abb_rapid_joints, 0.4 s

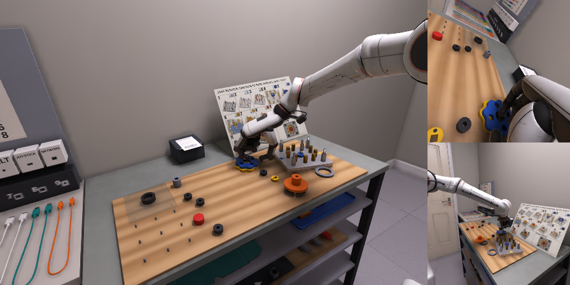R joints 28 25 90 29 68 -113, 669 -152 834, 6 5 -100, 74 67 8, 15, tips 24 40 155, 24 93 156, 9 60 103, -14 58 92, -30 55 83. Torso joints 332. Base. Camera 187 414 1257, 71 -56 -42, -65 -76 -8
MoveAbsJ [28.0,25.4,90.1,28.8,68.2,-112.7], vmax, fine, tool0;
g_MoveTo 15.3;
Set_thumb [24.4,39.8,154.9];
Set_index [24.3,92.7,156.4];
Set_middle [9.2,60.1,102.9];
Set_ring [-14.4,58.4,91.7];
Set_little [-30.2,55.4,83.3];
Set_torso [331.6];
Set_base [0.0,0.0,0.0];

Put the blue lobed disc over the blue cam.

MoveAbsJ [27.6,24.1,86.6,24.7,72.1,-109.1], vmax, fine, tool0;
Set_thumb [24.4,40.4,154.9];
Set_index [24.5,92.3,156.1];
Set_middle [9.2,62.1,105.4];
Set_ring [-14.4,57.6,93.4];
Set_little [-29.6,55.5,84.1];
Set_base [-0.1,0.0,0.0];
